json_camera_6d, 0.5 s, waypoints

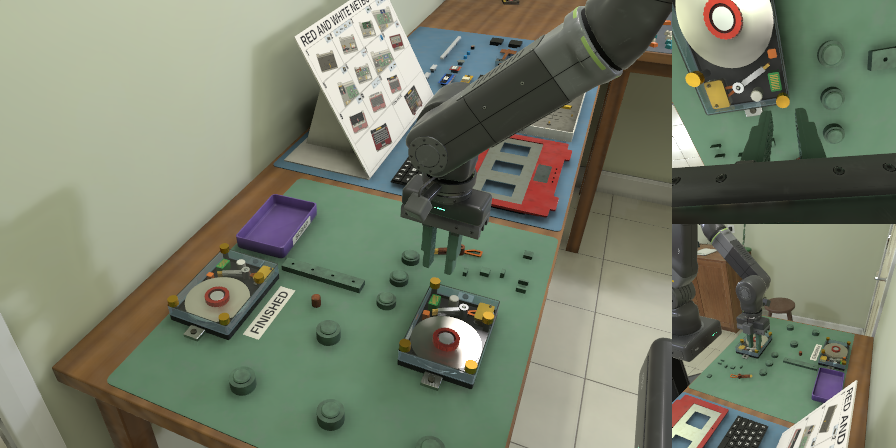R 149 53 850, 2 81 59, -87 -27 40, 22. Base. Camera 616, -2 -81 -59
{"arm": {"position": [0.149, 0.053, 0.850], "rotation": [-0.488, 0.520, -0.701, -0.873, -0.275, 0.404], "gripper": 0.022}, "base": [0.000, 0.000, 0.000]}

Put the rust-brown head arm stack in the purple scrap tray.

{"arm": {"position": [0.179, 0.015, 0.885], "rotation": [0.431, 0.528, -0.732, -0.902, 0.269, -0.338], "gripper": 0.022}, "base": [-0.001, 0.000, 0.000]}
